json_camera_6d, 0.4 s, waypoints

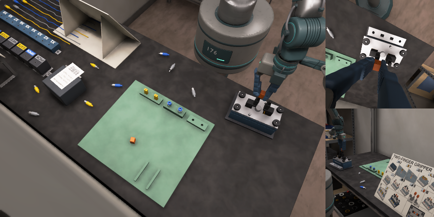R 342 -45 760, -2 57 82, 89 38 -25, 15. Base. Camera 810, -1 -49 -87
{"arm": {"position": [0.342, -0.045, 0.760], "rotation": [0.449, -0.728, 0.518, 0.893, 0.377, -0.245], "gripper": 0.015}, "base": [0.000, 0.000, 0.000]}

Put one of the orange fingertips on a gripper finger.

{"arm": {"position": [0.341, -0.042, 0.768], "rotation": [0.459, -0.726, 0.512, 0.888, 0.387, -0.248], "gripper": 0.008}, "base": [0.001, 0.000, 0.000]}
